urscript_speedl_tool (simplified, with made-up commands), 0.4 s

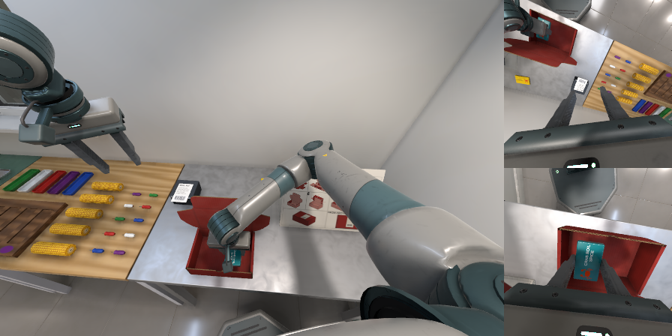R -68 687 250, 1 99 12, -100 1 6, 60. L -330 297 321, -10 97 24, -91 1 -42, 60. Base. Camera 779, 0 70 72, 100 0 0

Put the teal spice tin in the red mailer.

right: speedl(in_tool([0.013, -0.001, 0.119, 0.00, 0.00, 0.00]), a=5)
right: rq_move(142)
left: speedl(in_tool([0.000, 0.000, 0.000, 0.00, 0.00, 0.00]), a=5)
left: rq_move(136)
set_base([0.000, 0.000, 0.000])
